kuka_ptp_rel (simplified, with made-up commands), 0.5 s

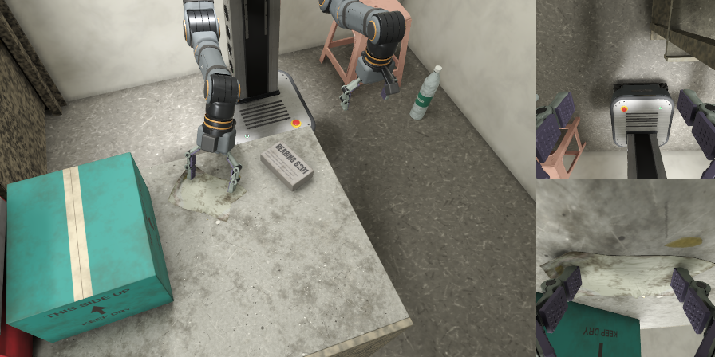R joints 39 8 69 -10 -82 34, 688 -351 790, 40 -31 -86, 62 78 0, 97. L joints 45 -16 70 -13 -115 6, 596 96 829, 0 0 -100, 0 -100 0, 106. Torso joints 607. Camera 1212 -388 1590, -52 18 -84, 32 95 1

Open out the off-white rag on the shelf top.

R: PTP_REL {A1 -0.79, A2 -0.18, A3 1.34, A4 -0.14, A5 -0.57, A6 0.08}
R: GRIP(96.0)
